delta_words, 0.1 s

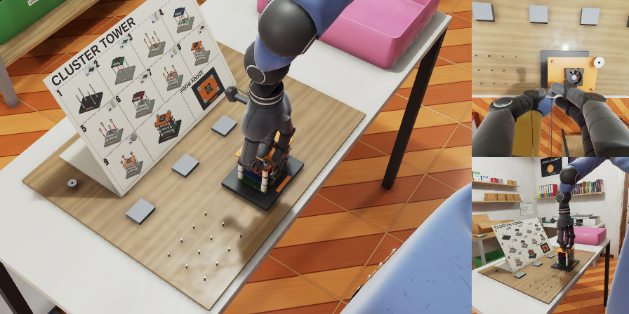R 56 943 747, 2 100 3, 62 -3 78, 12, tips 0 -19 177, 15 10 176, -15 20 180. Camera 1088, 0 78 62, 100 0 0

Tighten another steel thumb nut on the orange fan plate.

R right 1 near 1 ccw 21 open 4t500499499i500509501m500499498
